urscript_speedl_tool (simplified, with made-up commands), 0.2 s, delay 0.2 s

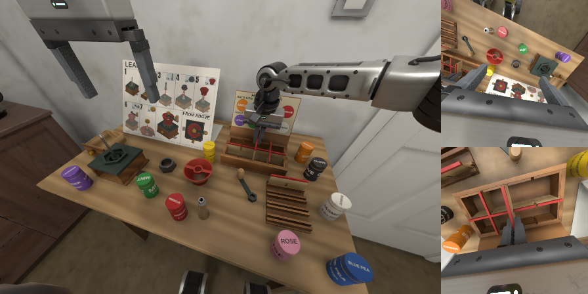R 128 332 391, -1 100 1, -95 -1 31, 3. L -171 102 246, 0 100 0, -99 0 15, 110. Base. Head 9 43. Camera 414, 0 68 73, 100 0 0

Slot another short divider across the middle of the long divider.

right: speedl(in_tool([0.000, -0.002, 0.019, 0.00, 0.00, 0.00]), a=5)
right: rq_move(255)
left: speedl(in_tool([0.000, 0.000, 0.000, 0.00, 0.00, 0.00]), a=5)
left: rq_move(0)
set_base([0.000, 0.000, 0.00])
set_head([0.00, 0.00])
